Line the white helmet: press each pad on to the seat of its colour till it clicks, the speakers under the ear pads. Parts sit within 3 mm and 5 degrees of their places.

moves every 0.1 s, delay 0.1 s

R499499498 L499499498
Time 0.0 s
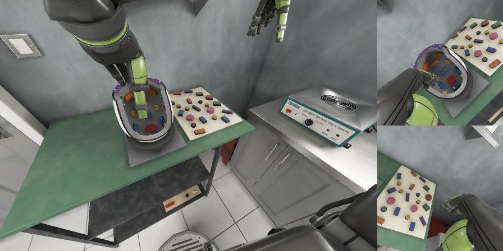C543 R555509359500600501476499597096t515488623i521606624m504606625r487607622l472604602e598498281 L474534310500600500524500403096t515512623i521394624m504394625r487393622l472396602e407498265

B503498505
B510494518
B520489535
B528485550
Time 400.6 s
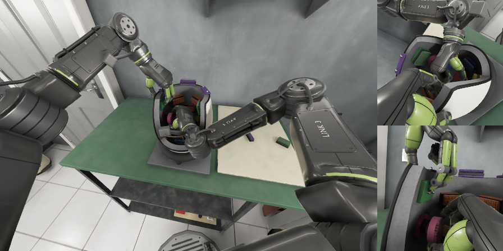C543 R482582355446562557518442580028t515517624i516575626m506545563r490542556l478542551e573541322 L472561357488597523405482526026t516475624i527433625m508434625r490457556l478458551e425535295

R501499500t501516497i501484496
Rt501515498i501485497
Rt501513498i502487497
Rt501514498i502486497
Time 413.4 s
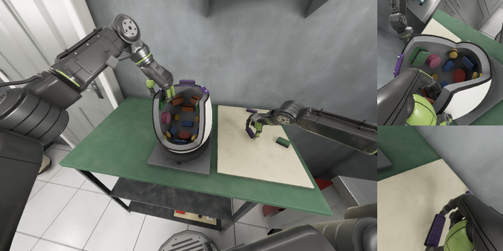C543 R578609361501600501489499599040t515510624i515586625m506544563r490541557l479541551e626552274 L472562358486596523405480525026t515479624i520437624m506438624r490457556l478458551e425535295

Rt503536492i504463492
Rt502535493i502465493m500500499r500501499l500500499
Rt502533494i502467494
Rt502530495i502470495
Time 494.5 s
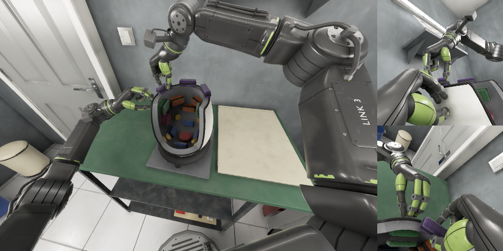C543 R477549362503600506421499561012t515528624i515565626m507545564r490543557l478542552e564515315 L462565355594533496469586460012t515467625i524440625m506440625r490460566l479461559e406589278

R501483497499501500500i500503500m500499503r500500502l500500501 L489490492500501505500t500498500m500501500
R508483491499506500500m500499505r500498504 L496476493501502511500t501491498i499504499m500504499r500500498l500500499
R517486485499513500500t500506500i500494500m499499510r500497508l501497507 L507465495500503517500t501498500i500501500m500501500r499500500l501500500
R527490480498521501500i500494500r500498507 L515462498499502521500t501490497i499505499m500505498r500500498l500500499
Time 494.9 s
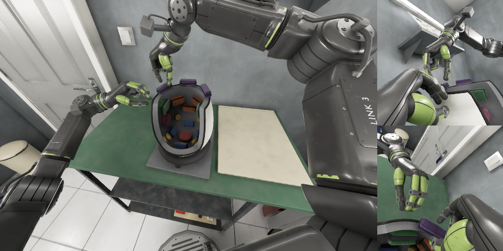C543 R479543360504600505425500566015t515526624i515569626m507544568r490541560l478541553e564512313 L460558353590544494458582461006t515462624i523441625m506442625r490460566l478461559e403585278

R533495476497527503500i500494500e526483482 L519466502498499522500t500503501i500500501m500499501r500500501l500500501e496451516
R534498476498530505500t500504500i501494500e527484480 L521471505498496522500
R532499477498531506500t500501499i500497499e525488481 L521476507498494523500
R529499479498530508500t501515495i502483494m500500498r500500498l501501499e522491482 L520483508496491525500m500499500
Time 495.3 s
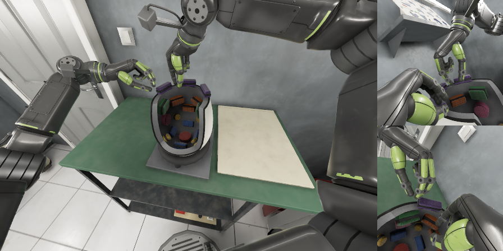C543 R492542350499600501458498591004t515533624i516561626m506544574r490540566l478539559e575505306 L467545354571571494434562457006t515463624i523442626m506442626r490460566l478461559e400564284

R528500480499530509500t500501500i500498499m501500500r499500500l501501500 L518489510495488527500
R527500480500530510500t501512496i502487495m500500498r500500499l500501499 L516492510495485528500
R526501481501530510500t501512496i502488496m500500497r500500497l500500497 L514493509496484527500
R525502484501527510500t503526487i505475486 L511495508498484524500
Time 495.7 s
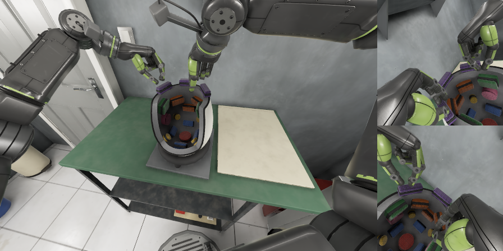C543 R504542342484599505502496600000t516540622i517551623m506544573r490540565l479540559e585502297 L473542359537593498426529440008t515464625i523442626m506442625r490460566l478461560e406543289

R522502486502524509500m500500497r500500497l501501497e512496487 L508496507499484521500
R518504489502519507500t500494502i499509503m500500503r500500502l500500502 L504497505500485516500
R513506492502515504500t500493502i499510503m500499504r500501503l500500502 L502499503500488512500
R506509495501508502500t500493502 L500506501500494506500
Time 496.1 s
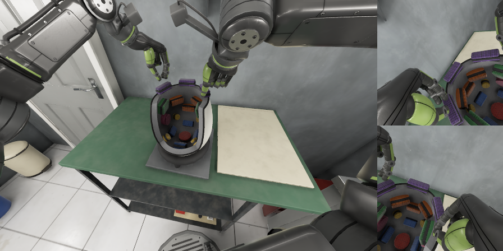C543 R513544337475596515536495593000t515540622i517553624m506544572r490540563l479540557e591500292 L475541363509600502437507423008t515464625i523442626m506442625r490460566l478461560e414528290

R500511498i499505501m500500501r500500502l500500502 L499510500
R498507499 L499507499
hold
hold
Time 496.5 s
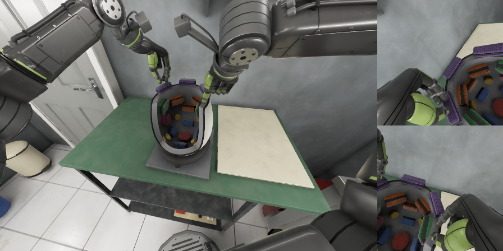C543 R514548337474595517540495592002t515534624i516560626m506543574r490540566l478539559e592501292 L475544364506600502439505421008t515464625i523442626m506442625r490460566l478461560e416528290

Rt500501500
hold
hold
R498498500
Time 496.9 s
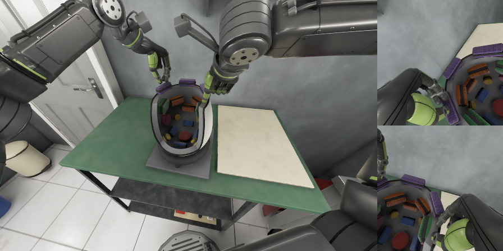C543 R514547337474595517540495592002t515535624i516560626m506543574r490540566l478539559e592501292 L475544363506600502439505421008t515464625i523442626m506442625r490460566l478461560e415528290

hold
L499499498
R499499498
hold
R499500498
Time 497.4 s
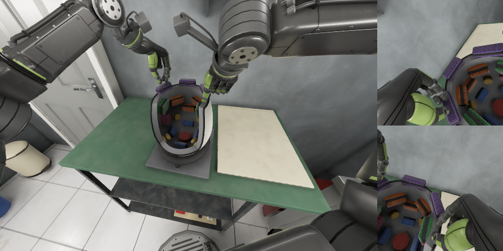C543 R513547337474595516540495592001t515535624i516560626m506543574r490540566l478539559e591501292 L475544363506600502439505421008t515464625i523442626m506442625r490460566l478461560e415528290

R500502498 L499501499
R500505499 L500503500
R500505499 L500504500
R500505499 L500504499
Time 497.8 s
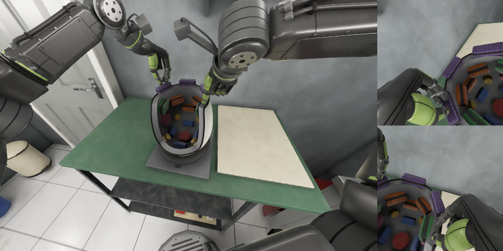C543 R514549337474595517540495592001t515535624i516560626m506543574r490540566l478539559e592502293 L475545364506600502439505421008t515464625i523442626m506442625r490460566l478461560e415529290

R500506499t501505499i501494498r500500499 L499504498
R499507499t501513496i502486495m500500497r500500497l501500498 L499507499i500500499
R499509500t502519492i503480491 L500510500
R500509501t502517493i503484493m500500497r500500497l501500497 L500512501t500503500e498503500
